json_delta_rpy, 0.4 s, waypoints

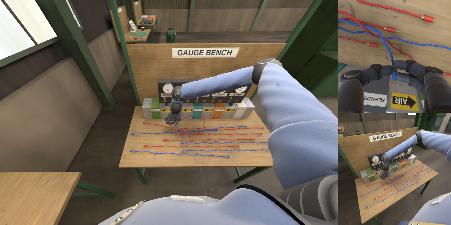R 732 -135 108, 27 1 -96, -3 100 0, 2, tips 0 -14 159, 15 6 160, -15 15 160. Base. Camera 137 -17 882, 67 -9 -74, -14 -99 0

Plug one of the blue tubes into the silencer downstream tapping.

{"arm": {"position": {"x": 37.2, "y": 10.8, "z": -40.9}, "rotation": {"roll": 0.2, "pitch": -0.6, "yaw": -7.3}, "grip": 0.00, "thumb": {"thumb_x": 0.0, "thumb_y": 11.8, "thumb_z": -7.5}, "index": {"index_x": 0.0, "index_y": -8.4, "index_z": -5.0}, "middle": {"middle_x": 0.0, "middle_y": -8.9, "middle_z": -4.1}}}
